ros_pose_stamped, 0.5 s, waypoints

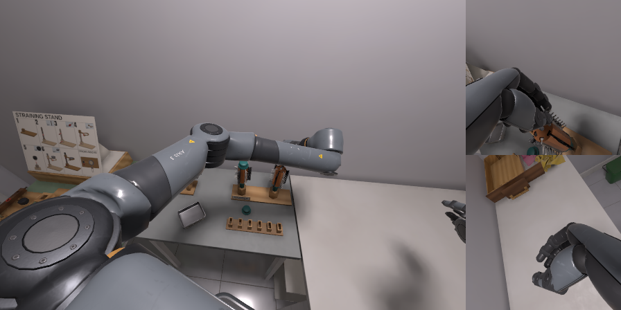R 576 -396 341, 79 31 -54, -8 -81 -58, 17, tips 17 30 124, 25 64 124, 6 63 124, -13 40 66. L 654 54 254, 11 4 -99, -28 -96 -7, 1, tips 16 -38 124, 24 -57 124, 6 -56 125, -14 -43 56. Base. Camera 123 36 758, 64 32 -70, 44 -90 0
right_pose: {position: {x: 0.5762, y: -0.3963, z: 0.3410}, orientation: {x: -0.859, y: 0.171, z: -0.406, w: 0.259}}
right_gripper: {position: 0.0172}
right_thumb: {thumb_x: 0.0166, thumb_y: 0.0298, thumb_z: 0.1238}
right_index: {index_x: 0.0251, index_y: 0.0639, index_z: 0.1243}
right_middle: {middle_x: 0.0056, middle_y: 0.0632, middle_z: 0.1244}
right_ring: {ring_x: -0.0131, ring_y: 0.0401, ring_z: 0.0664}
left_pose: {position: {x: 0.6542, y: 0.0537, z: 0.2536}, orientation: {x: -0.988, y: 0.143, z: -0.054, w: 0.026}}
left_gripper: {position: 0.0014}
left_thumb: {thumb_x: 0.0163, thumb_y: -0.0383, thumb_z: 0.1240}
left_index: {index_x: 0.0244, index_y: -0.0567, index_z: 0.1243}
left_middle: {middle_x: 0.0056, middle_y: -0.0557, middle_z: 0.1249}
left_ring: {ring_x: -0.0136, ring_y: -0.0429, ring_z: 0.0563}
base: {forward: 0.0000, left: 0.0000, turn_left: 0.000}

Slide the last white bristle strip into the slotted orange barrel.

right_pose: {position: {x: 0.5759, y: -0.3963, z: 0.3407}, orientation: {x: -0.859, y: 0.171, z: -0.406, w: 0.259}}
right_gripper: {position: 0.0173}
right_thumb: {thumb_x: 0.0173, thumb_y: 0.0301, thumb_z: 0.1238}
right_index: {index_x: 0.0249, index_y: 0.0639, index_z: 0.1243}
right_middle: {middle_x: 0.0056, middle_y: 0.0631, middle_z: 0.1244}
right_ring: {ring_x: -0.0132, ring_y: 0.0399, ring_z: 0.0661}
left_pose: {position: {x: 0.6535, y: 0.0537, z: 0.2317}, orientation: {x: -0.988, y: 0.143, z: -0.055, w: 0.026}}
left_gripper: {position: 0.0012}
left_thumb: {thumb_x: 0.0163, thumb_y: -0.0373, thumb_z: 0.1240}
left_index: {index_x: 0.0244, index_y: -0.0578, index_z: 0.1243}
left_middle: {middle_x: 0.0056, middle_y: -0.0567, middle_z: 0.1248}
left_ring: {ring_x: -0.0135, ring_y: -0.0430, ring_z: 0.0563}
base: {forward: 0.0001, left: 0.0000, turn_left: 0.000}
